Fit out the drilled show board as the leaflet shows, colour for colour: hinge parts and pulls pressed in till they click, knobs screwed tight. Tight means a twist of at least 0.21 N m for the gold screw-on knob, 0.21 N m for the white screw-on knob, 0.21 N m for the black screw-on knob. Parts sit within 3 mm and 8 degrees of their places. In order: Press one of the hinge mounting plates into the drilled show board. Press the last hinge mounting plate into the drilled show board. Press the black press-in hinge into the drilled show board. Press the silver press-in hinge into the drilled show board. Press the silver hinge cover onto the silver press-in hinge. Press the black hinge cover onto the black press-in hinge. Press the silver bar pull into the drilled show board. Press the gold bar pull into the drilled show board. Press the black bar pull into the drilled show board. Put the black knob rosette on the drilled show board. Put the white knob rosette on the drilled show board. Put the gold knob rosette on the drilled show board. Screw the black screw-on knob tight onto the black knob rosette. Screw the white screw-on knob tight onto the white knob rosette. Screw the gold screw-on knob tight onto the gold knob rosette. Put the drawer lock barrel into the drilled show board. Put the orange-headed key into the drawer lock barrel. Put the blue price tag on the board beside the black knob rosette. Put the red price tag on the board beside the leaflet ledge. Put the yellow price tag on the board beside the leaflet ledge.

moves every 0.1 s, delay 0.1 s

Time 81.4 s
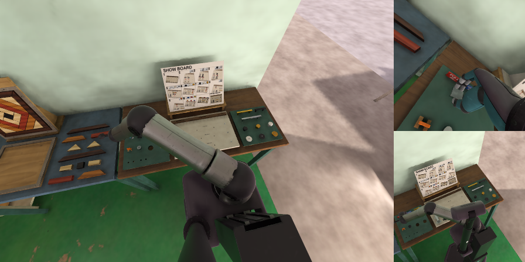C562 R397702352501600500473501596022t514528625i523564625m506566625r490541557l478541552e465584306 E488560

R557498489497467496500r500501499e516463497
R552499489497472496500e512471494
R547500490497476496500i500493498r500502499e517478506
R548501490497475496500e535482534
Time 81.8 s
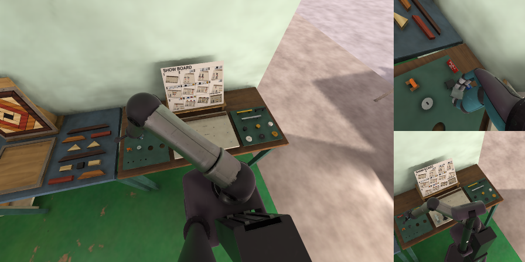C562 R413702350506600499442504581022t514528624i523564625m506566625r490542556l478541551e470573305 E488560

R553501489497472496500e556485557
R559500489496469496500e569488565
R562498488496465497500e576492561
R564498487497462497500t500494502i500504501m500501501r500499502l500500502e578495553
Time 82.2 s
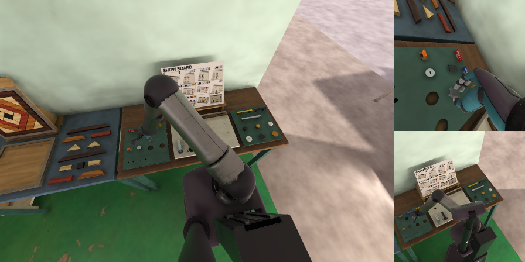C562 R430702347511599498421511560008t515537622i524558624m506562624r490543556l478541551e489569323 E488560

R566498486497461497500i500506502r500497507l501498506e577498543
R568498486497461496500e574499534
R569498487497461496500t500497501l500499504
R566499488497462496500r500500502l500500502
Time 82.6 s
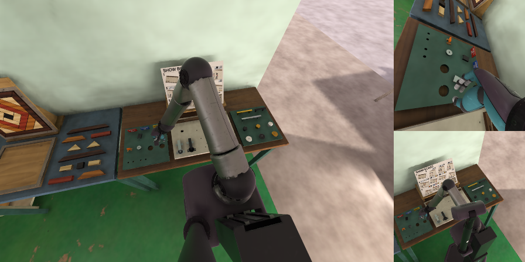C562 R451702343517599500404516522018t515530624i524563625m506563625r490540562l479539557e513568335 E488560

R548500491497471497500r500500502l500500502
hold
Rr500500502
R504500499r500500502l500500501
